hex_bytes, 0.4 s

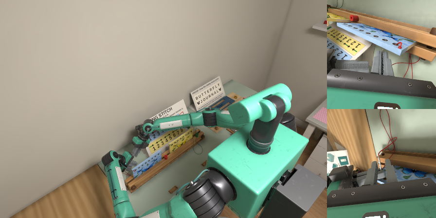R -233 1114 838, -47 79 -39, 61 61 50, 18. L -230 1133 786, 48 79 39, -61 61 -50, 3. Base. Camera 1279, -3 66 75, 100 5 0

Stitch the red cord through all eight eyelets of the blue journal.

8037FC80E800800800D7080F805841800800800FFF800800800
